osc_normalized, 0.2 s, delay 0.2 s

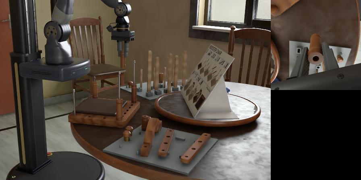R 427 42 237, 0 0 -100, -100 10 0, 26. Base. Camera 1184 -1518 535, -39 88 -27, 91 40 1

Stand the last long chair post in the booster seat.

[-0.032, -0.291, 0.009, 0.000, 0.000, 0.000, 0.98, 0.000, 0.000, 0.000]
